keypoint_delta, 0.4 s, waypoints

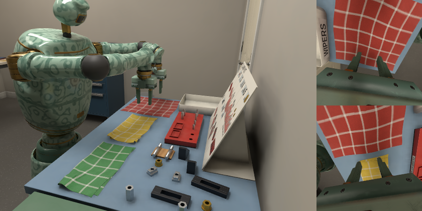R -60 357 987, 0 100 0, 96 0 -28, 46. L -9 357 1168, 1 100 -1, -96 1 28, 46. Base. Camera 430, 1 36 93, 100 -2 0

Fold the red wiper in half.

R499500499500499500500499500 L499499499500501500500501500 B500542500
